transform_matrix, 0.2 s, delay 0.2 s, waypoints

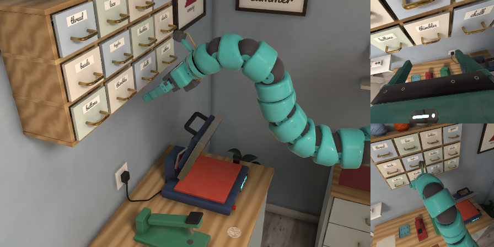R 763 103 1505, 81 0 -59, 0 -100 0, 110. Camera 327 919 1944, 34 -79 -51, -92 -39 -2
matrix: 0.588 -0.002 0.809 0.763 -0.002 -1.000 -0.001 0.103 0.809 -0.001 -0.588 1.505; gripper: 0.110

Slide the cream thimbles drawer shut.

done
